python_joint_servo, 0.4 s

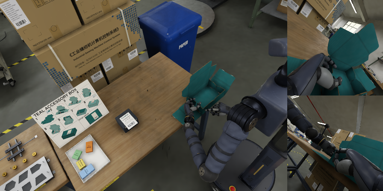R joints -33 2 -32 107 -50 17 36, 311 93 805, 60 56 -57, 46 34 82, 0, tips 33 78 94, 29 110 121, 6 40 64, -10 38 59, -22 38 54. L joints -13 43 -20 109 134 -22 -18, 416 125 870, 5 -99 -14, -100 -5 0, 20, tips 18 -23 124, 16 -71 125, 6 -43 70, -10 -40 62, -21 -39 56. Torso joints 701. Base. Camera -107 773 2047, 55 -28 -79, -60 -79 -14
right.servo_j([-0.576, 0.027, -0.550, 1.863, -0.871, 0.303, 0.632])
right.gripper.move(0.000)
right.move_thumb(0.033, 0.078, 0.094)
right.move_index(0.029, 0.110, 0.121)
right.move_middle(0.006, 0.040, 0.064)
right.move_ring(-0.010, 0.038, 0.059)
right.move_little(-0.022, 0.038, 0.054)
left.servo_j([-0.231, 0.754, -0.354, 1.901, 2.336, -0.389, -0.318])
left.gripper.move(0.020)
left.move_thumb(0.018, -0.023, 0.124)
left.move_index(0.016, -0.071, 0.125)
left.move_middle(0.006, -0.043, 0.070)
left.move_ring(-0.010, -0.040, 0.062)
left.move_little(-0.021, -0.039, 0.056)
torso.move(0.701)
base.move(0.000, 0.000, 0.000)

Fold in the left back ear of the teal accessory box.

right.servo_j([-0.574, 0.027, -0.552, 1.863, -0.871, 0.301, 0.634])
right.move_ring(-0.010, 0.037, 0.059)
left.servo_j([-0.229, 0.752, -0.356, 1.893, 2.337, -0.394, -0.321])
left.gripper.move(0.032)
left.move_thumb(0.015, -0.015, 0.124)
left.move_index(0.015, -0.080, 0.126)
left.move_middle(0.006, -0.044, 0.067)
left.move_ring(-0.010, -0.041, 0.060)
left.move_little(-0.021, -0.040, 0.054)
